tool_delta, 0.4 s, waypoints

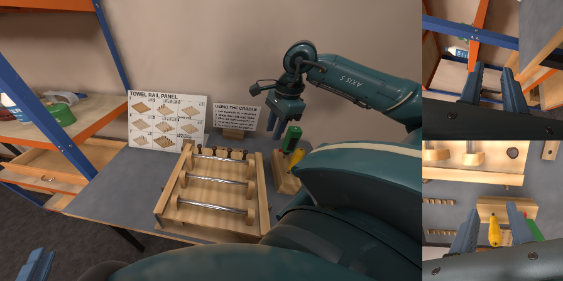R 198 271 366, 0 100 0, -12 0 99, 36. L -399 428 81, -35 1 94, 2 100 -1, 24. Base. Head -35 40. Camera 540, 0 64 77, 100 0 0

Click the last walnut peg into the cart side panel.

R497497496501500500500 L500500500 B500500500 E501500
